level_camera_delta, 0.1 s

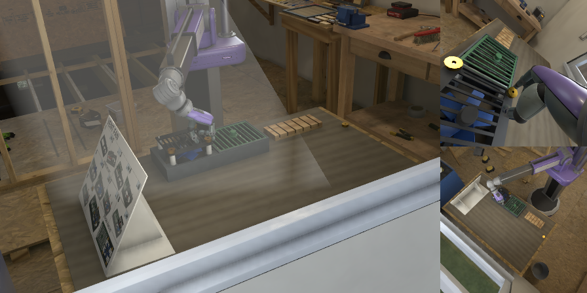R -107 747 1435, 0 100 0, 96 0 27, 22, tips 15 21 122, 14 79 123, 6 36 87, -9 32 78, -18 32 70. Base. Camera 870, -3 48 88, 100 7 0

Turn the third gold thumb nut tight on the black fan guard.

R499500489500500500496t500499500i501492500m500500500r500500500l500500500 B500500500
